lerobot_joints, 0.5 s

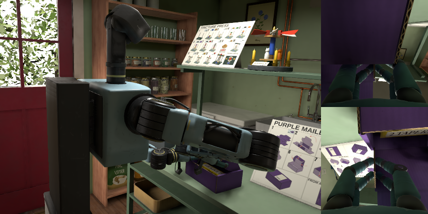R joints 75 40 -108 132 -3 -95 18, 483 -107 131, 92 -6 -39, 8 100 4, 0, tips 18 -7 131, 19 8 131, -19 9 130, -19 -7 130. L joints 34 32 -86 114 -55 -84 7, 491 72 113, 100 4 2, -4 100 -4, 0, tips 19 6 131, 19 -7 131, -19 -6 131, -19 7 130. Torso joints 731. Base. Camera -274 -795 518, 53 83 -18, 85 -53 4
{"right_j1.pos": 75.1, "right_j2.pos": 39.6, "right_j3.pos": -107.8, "right_j4.pos": 131.7, "right_j5.pos": -2.5, "right_j6.pos": -94.8, "right_j7.pos": 17.6, "right_grip.pos": 0, "right_thumb_x.pos": 18.3, "right_thumb_y.pos": -7.5, "right_thumb_z.pos": 130.8, "right_index_x.pos": 18.6, "right_index_y.pos": 8.2, "right_index_z.pos": 130.9, "right_middle_x.pos": -18.6, "right_middle_y.pos": 9.0, "right_middle_z.pos": 130.3, "right_ring_x.pos": -18.6, "right_ring_y.pos": -6.8, "right_ring_z.pos": 130.5, "left_j1.pos": 34.3, "left_j2.pos": 32.4, "left_j3.pos": -85.9, "left_j4.pos": 113.9, "left_j5.pos": -55.3, "left_j6.pos": -84.4, "left_j7.pos": 7.1, "left_grip.pos": 0, "left_thumb_x.pos": 18.7, "left_thumb_y.pos": 6.2, "left_thumb_z.pos": 130.5, "left_index_x.pos": 18.6, "left_index_y.pos": -6.6, "left_index_z.pos": 130.5, "left_middle_x.pos": -18.6, "left_middle_y.pos": -6.4, "left_middle_z.pos": 130.6, "left_ring_x.pos": -18.6, "left_ring_y.pos": 6.5, "left_ring_z.pos": 130.2, "t1.pos": 731.4, "forward.pos": 0.0, "left.pos": 0.0, "turn_left.pos": 0.0}

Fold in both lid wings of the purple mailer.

{"right_j1.pos": 75.1, "right_j2.pos": 39.5, "right_j3.pos": -107.7, "right_j4.pos": 131.5, "right_j5.pos": -2.3, "right_j6.pos": -94.8, "right_j7.pos": 17.3, "right_grip.pos": 61, "right_thumb_x.pos": 18.3, "right_thumb_y.pos": -46.4, "right_thumb_z.pos": 129.0, "right_index_x.pos": 18.6, "right_index_y.pos": 41.1, "right_index_z.pos": 131.0, "right_middle_x.pos": -18.6, "right_middle_y.pos": 41.4, "right_middle_z.pos": 130.4, "right_ring_x.pos": -18.6, "right_ring_y.pos": -42.6, "right_ring_z.pos": 130.2, "left_j1.pos": 34.3, "left_j2.pos": 32.2, "left_j3.pos": -85.8, "left_j4.pos": 113.9, "left_j5.pos": -55.0, "left_j6.pos": -84.5, "left_j7.pos": 6.8, "left_grip.pos": 0, "left_thumb_x.pos": 18.6, "left_thumb_y.pos": -11.4, "left_thumb_z.pos": 121.3, "left_index_x.pos": 18.6, "left_index_y.pos": 19.5, "left_index_z.pos": 113.4, "left_middle_x.pos": -18.6, "left_middle_y.pos": 19.5, "left_middle_z.pos": 114.6, "left_ring_x.pos": -18.6, "left_ring_y.pos": -18.2, "left_ring_z.pos": 115.0, "t1.pos": 731.3, "forward.pos": 0.2, "left.pos": -0.1, "turn_left.pos": 0.0}
